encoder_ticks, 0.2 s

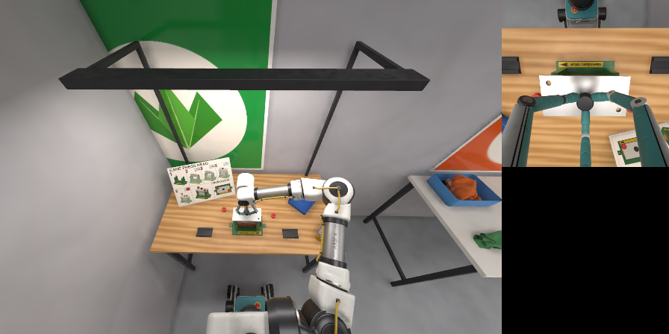R joints 111 22 -110 113 103 -72 27, 502 11 202, 0 0 -100, 53 85 0, 23, tips 0 -18 198, 15 9 199, -16 10 199. Torso joints 442. Base. Camera 61 -7 1114, 65 -1 -76, -2 -100 0
3309,2295,791,3328,3221,1231,2359,23,0,-18,198,15,9,199,-16,10,199,442,0,0,2048

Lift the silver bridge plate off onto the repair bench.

3331,2292,817,3290,3263,1195,2322,8,0,6,190,-15,-9,185,12,-8,185,442,0,0,2048
